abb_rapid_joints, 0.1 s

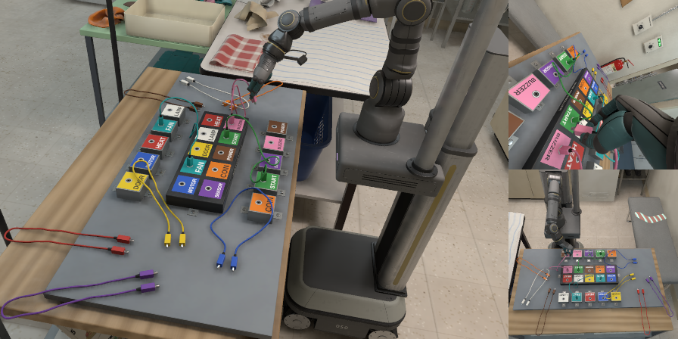R joints -104 9 -104 118 57 48 -111, 455 117 170, 31 -7 -95, 29 96 2, 3, tips 14 27 104, 14 48 106, 6 38 53. Torso joints 524. Base. Camera 345 1189 780, 6 -77 -63, -98 -15 9
MoveAbsJ [-104.4,8.6,-103.9,118.3,56.9,47.7,-110.9], vmax, fine, tool0;
g_MoveTo 2.9;
Set_thumb [13.5,27.3,103.9];
Set_index [14.4,47.7,105.5];
Set_middle [5.7,38.0,52.8];
Set_torso [524.0];
Set_base [0.0,0.0,0.0];

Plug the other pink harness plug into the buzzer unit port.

MoveAbsJ [-113.6,10.6,-114.0,122.0,63.4,56.6,-133.9], vmax, fine, tool0;
g_MoveTo 0.0;
Set_thumb [14.8,38.7,100.2];
Set_index [15.6,35.9,100.3];
Set_middle [5.7,38.0,52.7];
Set_base [0.0,-0.2,0.0];
